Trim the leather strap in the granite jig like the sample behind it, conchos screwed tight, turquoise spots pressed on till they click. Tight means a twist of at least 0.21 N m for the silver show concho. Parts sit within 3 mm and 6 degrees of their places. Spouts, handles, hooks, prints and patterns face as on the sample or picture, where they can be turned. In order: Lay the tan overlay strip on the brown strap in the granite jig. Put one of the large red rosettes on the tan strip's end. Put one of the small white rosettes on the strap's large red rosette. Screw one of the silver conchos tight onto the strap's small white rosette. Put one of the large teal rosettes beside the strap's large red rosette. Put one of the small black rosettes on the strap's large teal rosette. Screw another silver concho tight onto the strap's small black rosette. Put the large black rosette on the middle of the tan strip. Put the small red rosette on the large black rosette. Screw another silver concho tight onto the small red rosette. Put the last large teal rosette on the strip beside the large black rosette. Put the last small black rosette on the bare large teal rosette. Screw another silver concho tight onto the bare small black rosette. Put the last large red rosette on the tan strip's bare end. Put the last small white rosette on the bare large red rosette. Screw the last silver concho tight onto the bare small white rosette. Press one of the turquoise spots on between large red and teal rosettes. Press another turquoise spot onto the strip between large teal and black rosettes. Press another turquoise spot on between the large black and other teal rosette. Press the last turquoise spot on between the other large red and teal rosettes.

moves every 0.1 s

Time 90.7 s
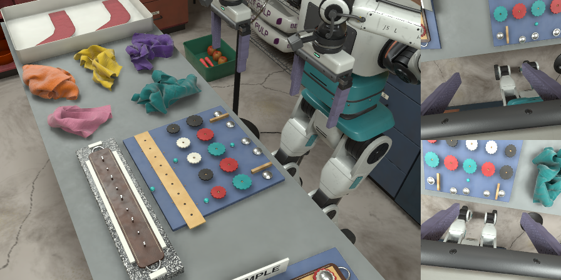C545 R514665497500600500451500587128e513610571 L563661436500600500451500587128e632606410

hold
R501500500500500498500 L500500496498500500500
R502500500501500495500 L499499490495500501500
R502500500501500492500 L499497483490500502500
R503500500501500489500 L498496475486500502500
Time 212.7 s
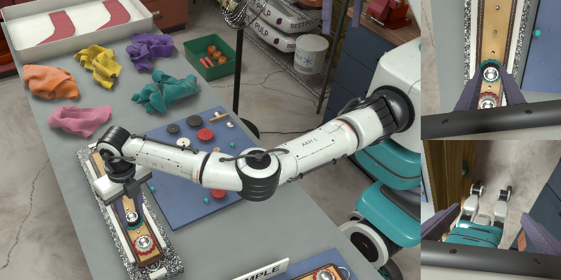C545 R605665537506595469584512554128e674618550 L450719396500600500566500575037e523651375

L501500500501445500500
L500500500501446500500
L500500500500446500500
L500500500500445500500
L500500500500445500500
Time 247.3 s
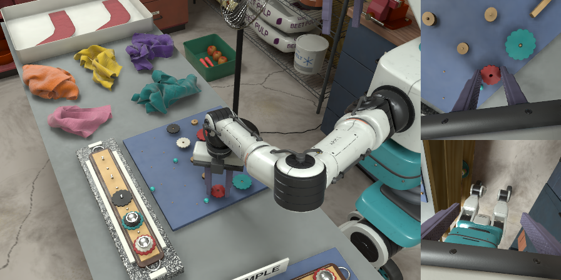C545 R605665537506595469584512554128e674618550 L506727422500600500599500483040e539636358

hold
hold
L500494500
L500486500500500500503
L496476499
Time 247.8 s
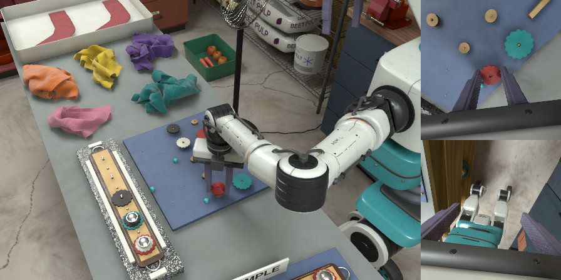C545 R605665537506595469584512554128e674618550 L506723422500600500599500483040e539636358

L490469498e503503497
L478468497
L466472496500500499497
L457481495
L452491494
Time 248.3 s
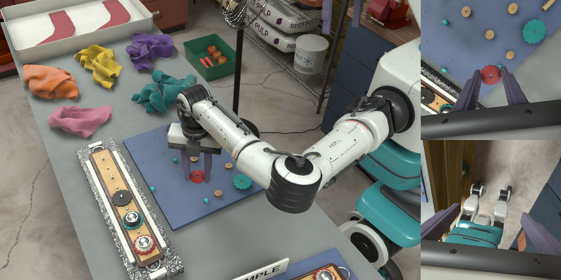C545 R605665537506595469584512554128e674618550 L490709420501600500599499483041e537639360

L449497494
L448499494
L448501493
L448502493499500502500
L448503493
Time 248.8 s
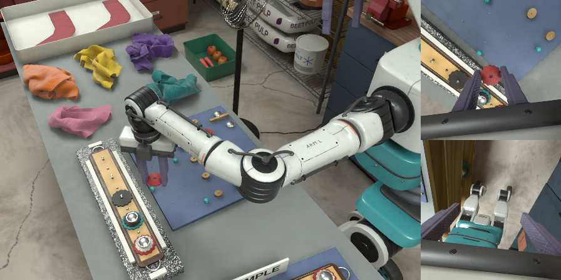C545 R605665537506595469584512554128e674618550 L462709416501600501599499483041e524649373

L449504494
L454508495
L461511496
L472512496499500502500
L482512497
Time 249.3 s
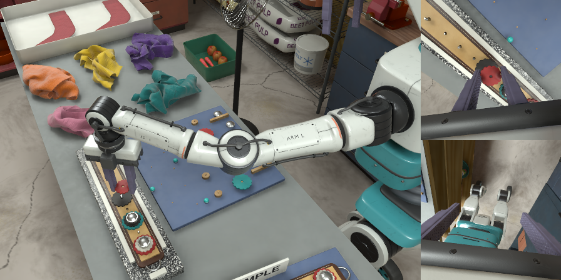C545 R605665537506595469584512553128e674618550 L443714414502600501599499483041e514658396

L490509498
L495507499
hold
hold
hold
hold
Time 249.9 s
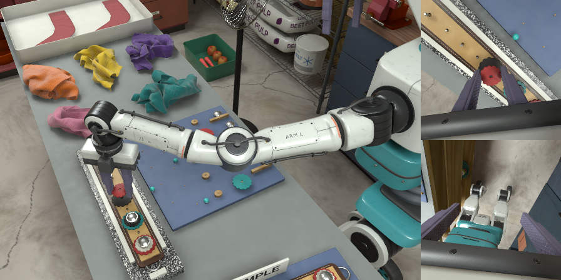C545 R605665537506595469584512553128e674618550 L441716414500600500599500483041e514658399

L499503500500502500500
L499506500500503500500
L500509501
L500510500500501500500
L500508500
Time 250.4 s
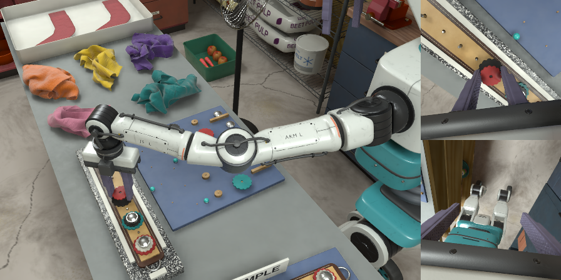C545 R605665537506595469584512554128e674618550 L441720414500600500598500480041e514660399

L500506500
hold
L500500500500500500512
hold
hold
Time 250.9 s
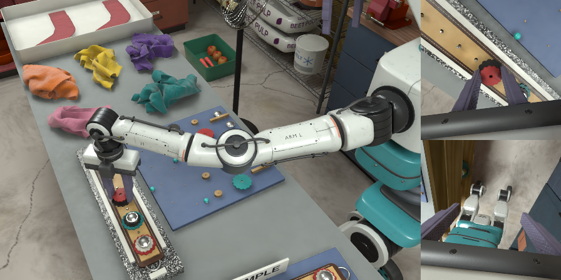C545 R605665537506595469584512554128e674618550 L441721414500600500598500480042e514660399

hold
hold
hold
L500494500500499500500
L501487501500496500500
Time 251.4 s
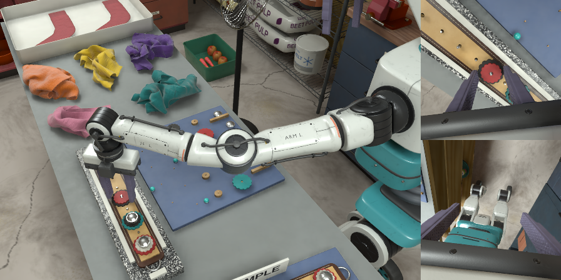C545 R605665537506595469584512554128e674618550 L441720414500600500598500480053e514660399

L508478504500492500500e502493488
L517474508500488500488e504492477
L527478513500484500500
L537485519500482500500
L543492522501481500500
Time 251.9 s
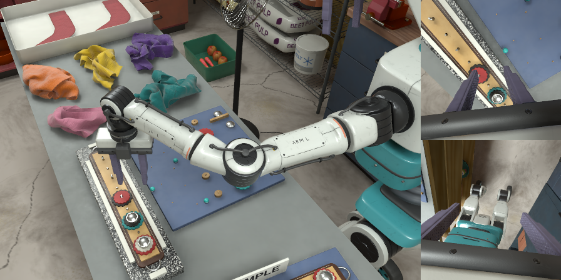C545 R605665537506595469584512554128e674618550 L452709420499600499600501504053e518656386

L545497522501481499500
L545499522501481498500
L545501523501481498500
L545501523501481499500
L545500523501481499500
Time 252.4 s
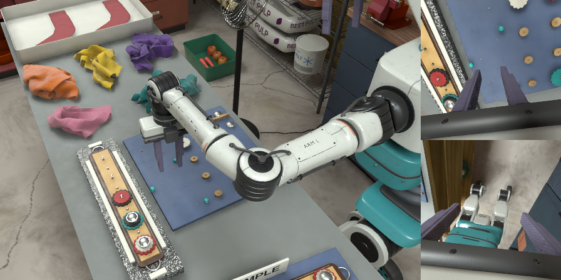C545 R605665537506595469584512554128e674618550 L476708432499600499592501539041e523650374

L544500523501480499500
L544500523501480499500
L544500523501481499500
L544500523501481499500
L544501523501481499500
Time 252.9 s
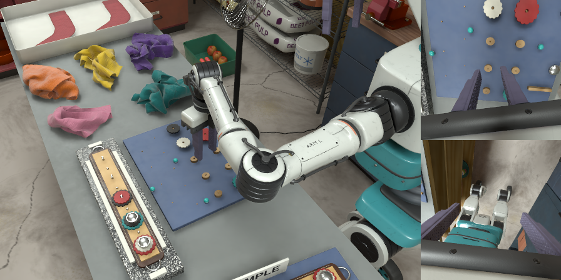C545 R605665537506595469584512554128e674618550 L500708444499600500572501570041e524649373

L544500523501481499500
L544500523501481499500
L543502523500481499500
L542506522500481499500
L541511521501481499500e490514525
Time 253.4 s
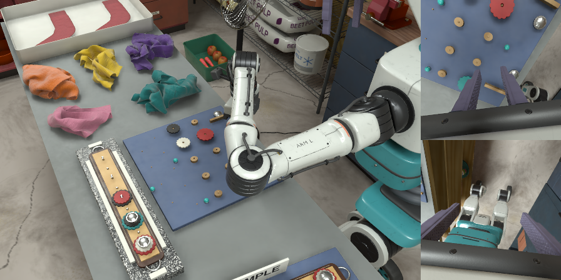C545 R605665537506595469584512554128e674618550 L524710456499600500543501590041e519657383

L537518518501482499500
L530522515500484499500
L519523510500489499500
L509520505501493499500
L504515501
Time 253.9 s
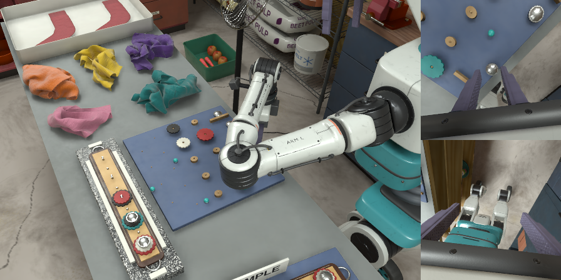C545 R605665537506595469584512554128e674618550 L537720463500600500520500598041e516663392

L501509500
L500504501
hold
L500500500
hold
hold
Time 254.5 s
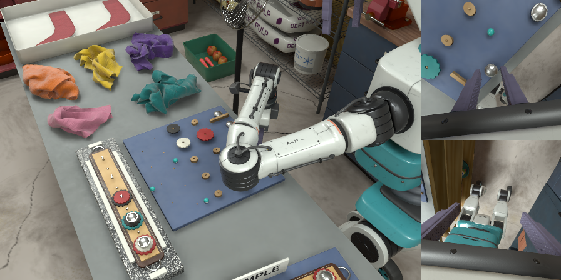C545 R605665537506595469584512554128e674618550 L537723463500600500519500598041e516664391

L500504500
L501508500
L501510500
L501510500
L500508500
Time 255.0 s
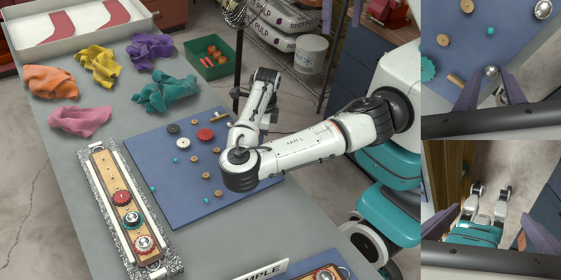C545 R605665537506595469584512554128e674618550 L538727463500600500519500598041e517665391

L500505500
hold
L500501500
L500500500500500500460
hold
hold
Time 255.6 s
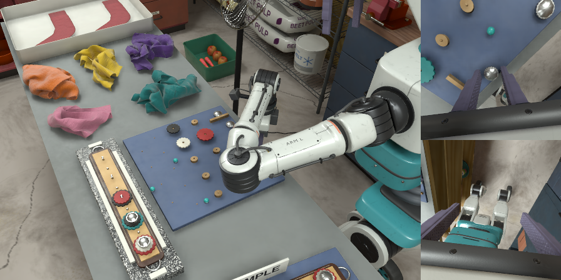C545 R605665537506595469584512553128e674618550 L538728463500600500519500598041e517665391

hold
hold
hold
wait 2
L500494500
L499486500500498500500
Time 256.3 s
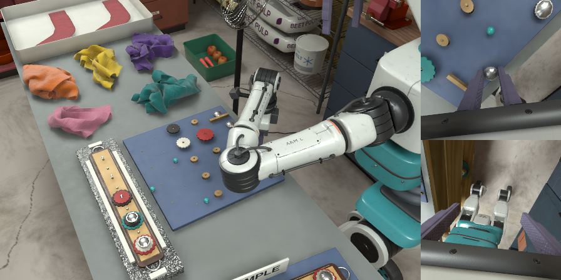C545 R605665537506595469584512554128e674618550 L538726463500600500519500598029e517665391

L497477499500493500500
L494470497499489500500
L486468492499485500500
L476470488500483500500
L468477484500482500500
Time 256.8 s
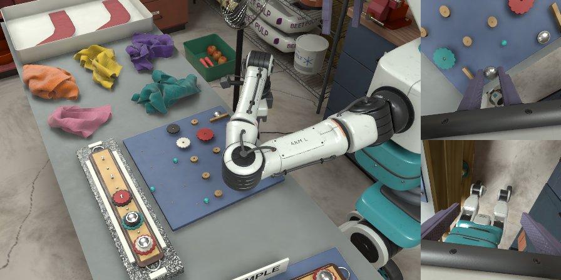C545 R605665537506595469584512554128e674618550 L530711459500600500493500600029e517660388

L463486481500482500500
L460494479500481500500
L459499479500482501500
L459500479499482501500
L459500480499482501500
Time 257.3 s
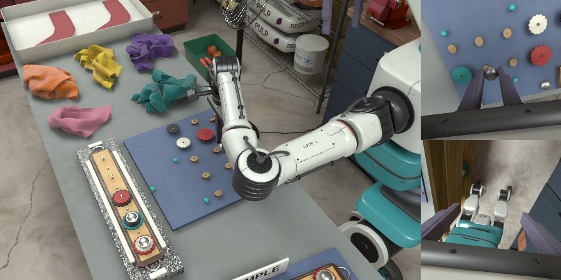C545 R605665537506595469584512553128e674618550 L508708448501600500459500591029e522652376

L459500479500482501500
L459500479500482501500
L460500480500482501500
L460500480500482501500
L460500479500482501500
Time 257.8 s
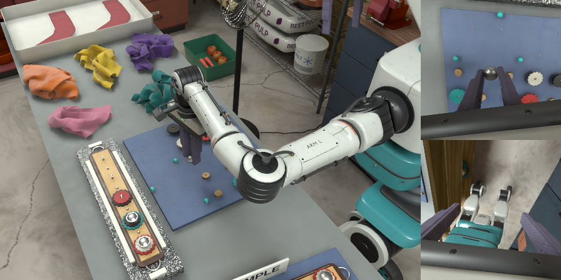C545 R605665537506595469584512553128e674618550 L486708437500600500431500572029e524649373

L459500479500482500500
L459500480499482500500
L460500480499481501500
L460500480499481502500
L459500480500482501500
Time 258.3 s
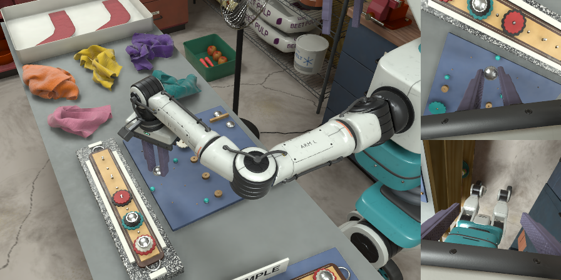C545 R605665537506595469584512553128e674618550 L464708425501600500410501543029e521653378

L458501480500482501500e489509522
L459503481499483501500
L463505482499484501500
L467508484499485502500
L475509488499490502500
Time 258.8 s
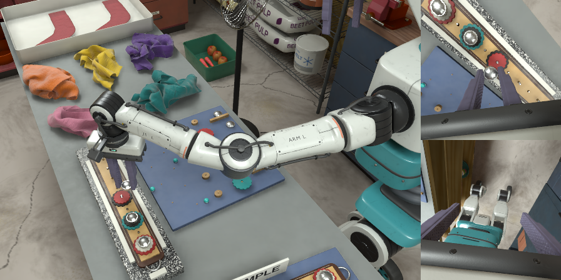C545 R605665537506595469584512554128e674618550 L444712415501600500401501514029e515658393

L484510493499495501500
L491508497
L495506500
L498503500
L500501500
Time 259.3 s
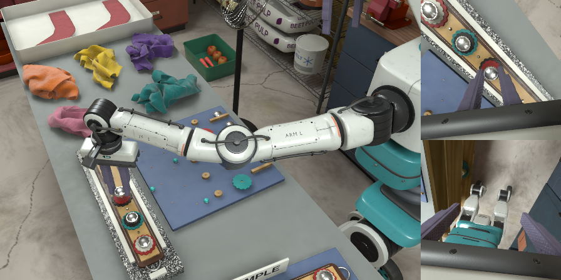C545 R605665537506595469584512553128e674618550 L441715414500600500401500512029e514658400

L500500500
hold
L500500501
L500504501
L500508501
L500509501
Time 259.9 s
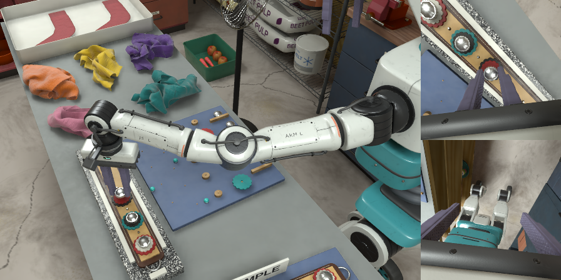C545 R605665537506595469584512554128e674618550 L441717414500600500401500512029e514658400

L500507500
hold
L500501500
L500500500501500500500
hold
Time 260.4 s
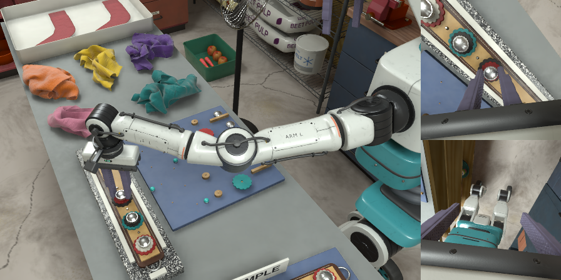C545 R605665537506595469584512554128e674618550 L441719414500600500401500512029e514659399

hold
L500500500500521500500
L500500500500543500500
L500500500500550500500
L499500500500550500500
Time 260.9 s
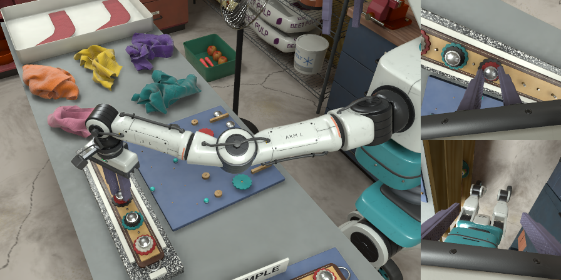C545 R605665537506595469584512554128e674618550 L441719414500600500419500558029e514659399

L499500500500551500500
L500501500500551500500
L500501501500551500500
L500501501500551500500
L500501501500551500500
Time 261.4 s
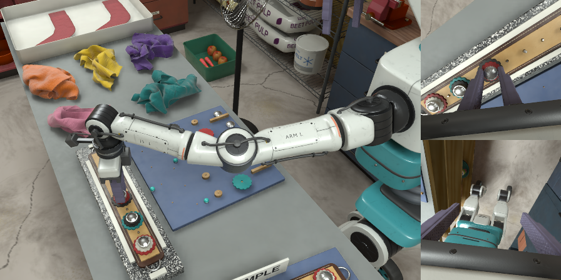C545 R605665537506595469584512554128e674618550 L441719414500600500501500600029e514659399

L500501501500551500500
L500501501500551500500e500497498
L500501501500551500500
L500501501500551500500
L500501501500551500500
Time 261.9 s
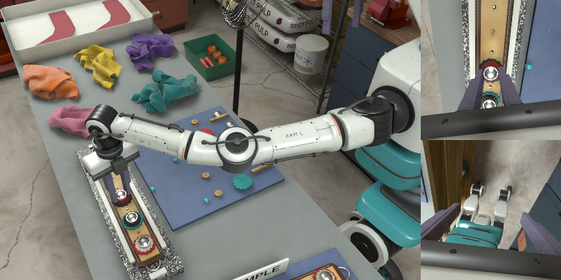C545 R605665537506595469584512553128e674618550 L441719414500600500582500557029e514658398

L500501502500551500500
L500501502500551500500
L500501502500552500500
L500501502500552500500
L501501502500551500500
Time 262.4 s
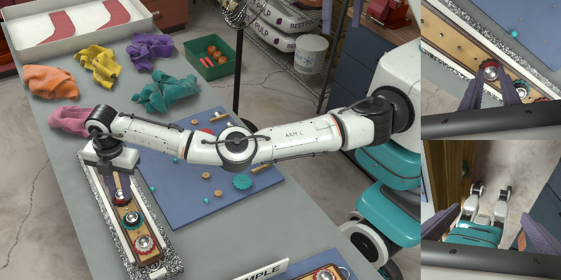C545 R605665537506595469584512554128e674618550 L441719414500600500593500464029e514658399

L501501502500551500500
L501501501500551500500
L500501501500551500500
L501501501500551499500e501496499
L501501501500547499500
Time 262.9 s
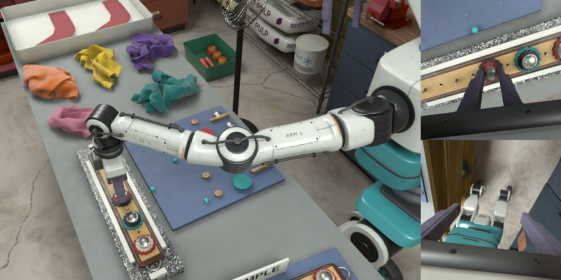C545 R605665537506595469584512554128e674618550 L441719414500600500524500403029e514658398

L501501501500530499500
hold
hold
L501501501500500500500
hold
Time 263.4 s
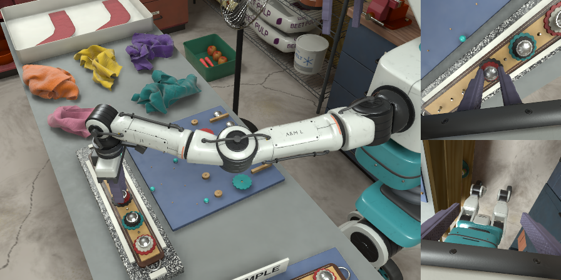C545 R605665537506595469584512554128e674618550 L441719414500600500498500400029e514657398

hold
L501501501500499499510
L501501501500499499508
hold
L501501501500500500500
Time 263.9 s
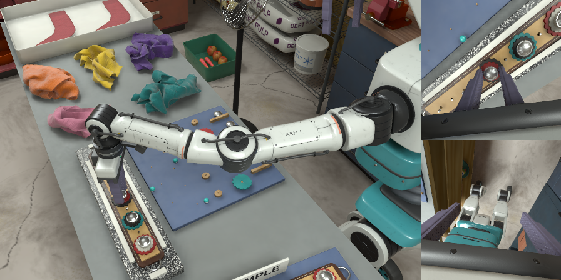C545 R605665537506595469584512553128e674618550 L441719414500600500498500400039e514657398

L500500500500496500500
L500500499500477500500
L500500500500456500500
L500500499500447500500
L500500500500445500500
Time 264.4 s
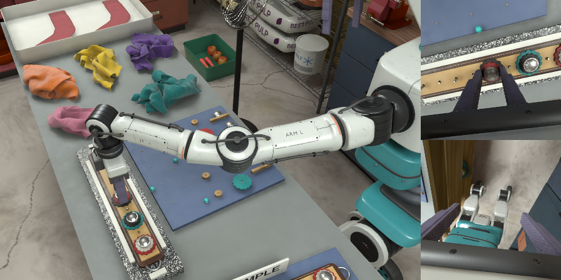C545 R605665537506595469584512553128e674618550 L441719414500600500550500413037e514658398

L500500500500445500500
L500500500500445500500
L500500499500445500500
L500500500500446500500
L500500500500446500500
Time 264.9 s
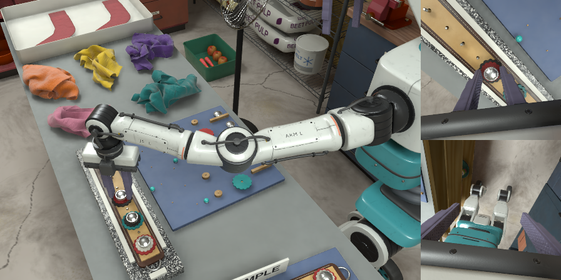C545 R605665537506595469584512554128e674618550 L441719414500600500600500498037e514659399

L500500500500445500500e500497499
L501500500500445500500
L501500500500445500500
L500500500500445500500
L500500500500445500500
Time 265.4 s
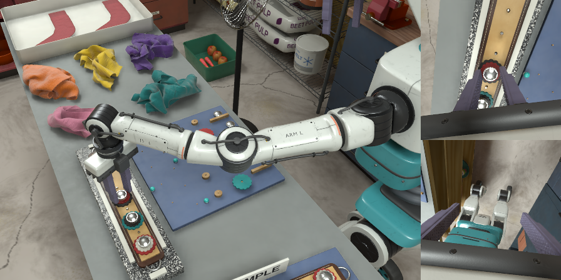C545 R605665537506595469584512553128e674618550 L441719414500600500553500585037e514658399

L500500500501445500500
L500500500500446500500
L500500500500446500500
L500500501500445501500
L500500500500445501500
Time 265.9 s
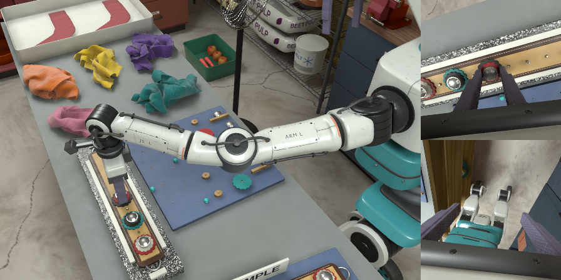C545 R605665537506595469584512554128e674618550 L441719414500600500454500589037e514659399

L500500500500445500500
L500500500501445500500
L500500500501446500500e500498499
L500500499500446500500
L500500500500445500500
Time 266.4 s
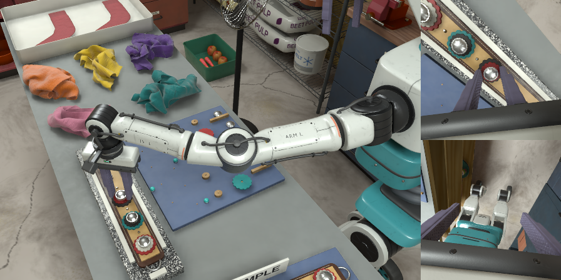C545 R605665537506595469584512554128e674618550 L441719414500600500400500506037e514659399

L500501501500445500500
L500500500500445500500
L500500500500445500500
L500500499500449501500
L500500500500469501500
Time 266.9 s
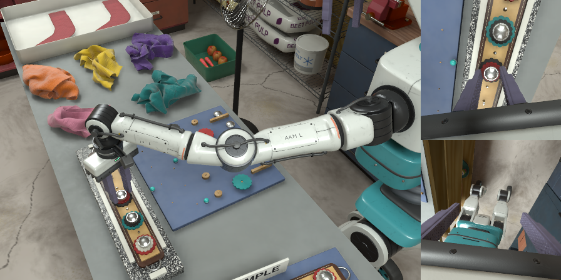C545 R605665537506595469584512554128e674618550 L441719414500600500442500418037e514660399

L500500500500489500500
hold
L500500500500500500463
hold
hold
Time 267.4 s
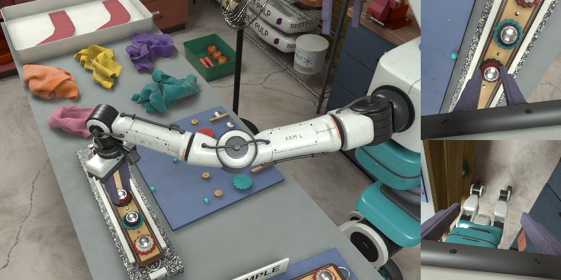C545 R605665537506595469584512553128e674618550 L441719414500600500450500413037e514661399

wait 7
L500500501
hold
hold
L500500501500523500500
L500500501500546500500
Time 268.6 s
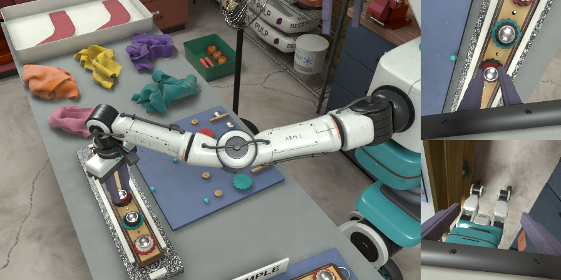C545 R605665537506595469584512554128e674618550 L441719414500600500439500420029e514661399

L500500501500554500500
L500500501500555500500e499497499
L500500501500556500500
L500500501500556500500
L500500501500555500500
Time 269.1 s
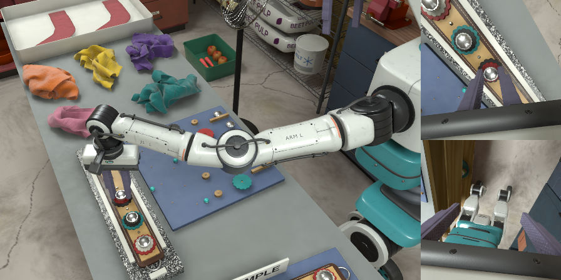C545 R605665537506595469584512554128e674618550 L441719414500600500401500511029e514660398

L500500501499554500500
L500500501499554500500
L500501501500555499500
L500501501500555499500
L500501501499555500500e499497499
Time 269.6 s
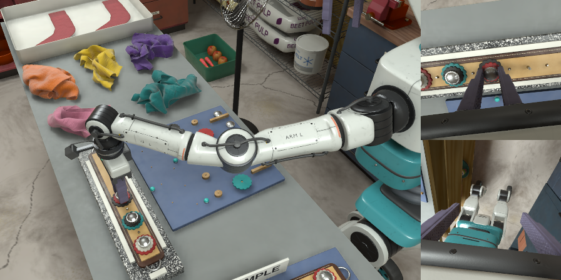C545 R605665537506595469584512554128e674618550 L441719414500600501458500591029e514660399

L500501501499555500500
L500501501499555500500
L500501501499555500500
L500501501499555500500
L500501501499555500500
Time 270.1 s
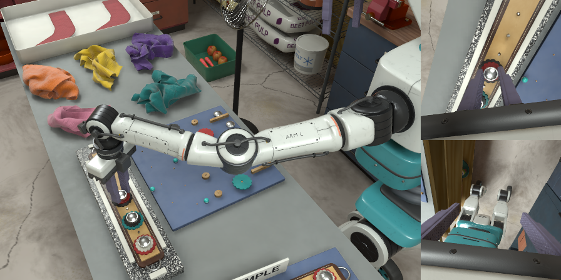C545 R605665537506595469584512554128e674618550 L441719414500600500557500582029e514659398

L500501501499554500500
L500501501499554500500
L500501501500555500500
L500501501500555500500
L500501502500555500500
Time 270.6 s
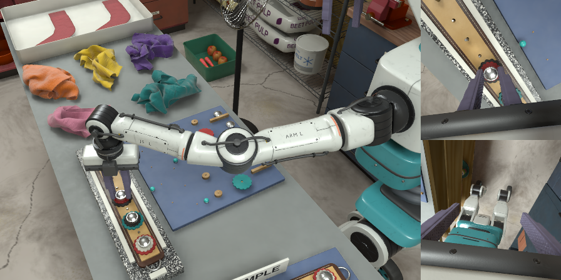C545 R605665537506595469584512554128e674618550 L441719414500600500600500494029e514659398

L500501502500555500500e500498499
L500501501500555500500
L500501501500555500500
L500501501500555500500
L500501501500555500500
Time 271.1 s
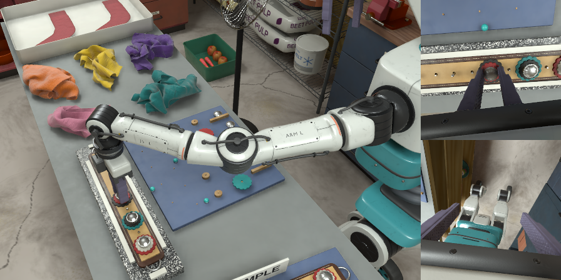C545 R605665537506595469584512554128e674618550 L441719414500600500546500411029e514658398

L500501501500551500500
L500501501500532500500
hold
hold
hold
L500501501500500500510
